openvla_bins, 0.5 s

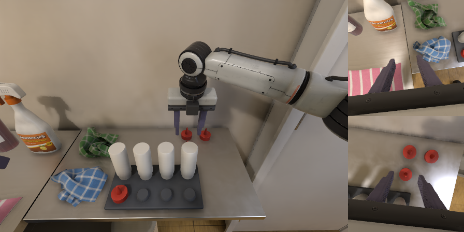R 48 50 547, 0 68 73, 100 0 0, 62. L -407 100 347, 0 47 88, 100 0 -1, 55. Base. Head 0 37. Camera 1379, 0 -80 -60

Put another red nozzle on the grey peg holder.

128 167 155 128 128 128 124 128 128 128 128 128 128 109 128 128 128 128 128
